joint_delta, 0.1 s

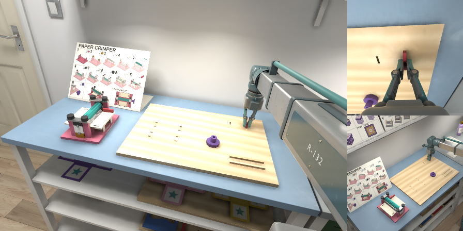R joints 85 84 137 137 0 -84 4, 109 -727 34, 0 0 -100, -100 0 0, 7. Torso joints 635. Base. Camera 279 109 529, 17 -84 -52, -97 -23 5

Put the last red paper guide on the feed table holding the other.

R489529496496500471491493 B500500500
